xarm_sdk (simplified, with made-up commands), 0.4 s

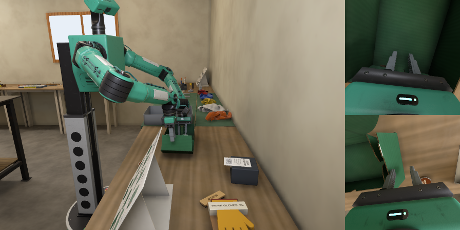R 477 -243 127, 10 -1 -100, -5 -100 0, 39. L 517 69 17, 0 -33 -94, -100 2 -1, 31. Base. Camera 557 -1353 569, -7 96 -28, 100 7 -2
right.set_servo_cartesian([477.0, -243.3, 126.9, 179.8, -5.7, -3.0])
right.set_gripper_position(304)
left.set_servo_cartesian([517.4, 68.8, 17.4, -179.5, -19.3, -91.3])
left.set_gripper_position(238)
base.move(0.0, 0.0, 0.0)

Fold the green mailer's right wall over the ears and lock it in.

right.set_servo_cartesian([492.6, -173.2, 132.3, 180.1, -10.9, -3.0])
right.set_gripper_position(617)
left.set_servo_cartesian([516.7, 68.4, 5.6, -179.5, -19.9, -91.2])
left.set_gripper_position(236)
base.move(0.0, 0.1, 0.0)
